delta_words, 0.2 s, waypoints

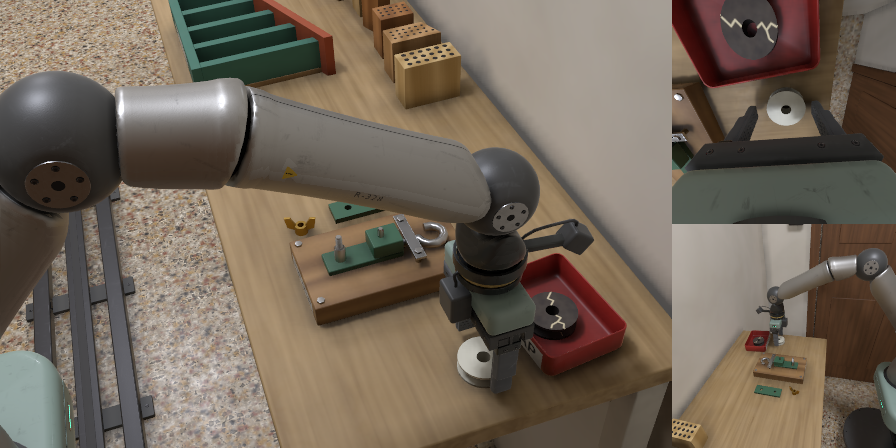R 102 685 529, 0 100 0, 30 0 -95, 78. Camera 1552, -5 68 73, 100 8 0

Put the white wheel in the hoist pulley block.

R down 11 tipaway 0
